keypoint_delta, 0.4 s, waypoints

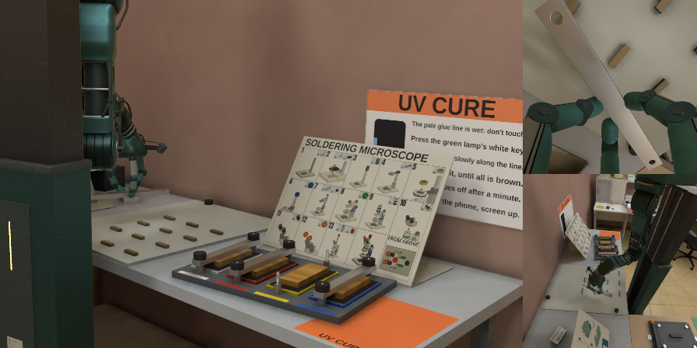R -351 367 1727, -1 100 0, -57 -1 -82, 22, tips 0 -16 151, 22 13 153, -14 8 151. Base. Camera 467, 0 18 98, 100 -2 0

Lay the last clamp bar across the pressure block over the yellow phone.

R599496480502499482504499520t500506498i483490492m509495495 B501500500
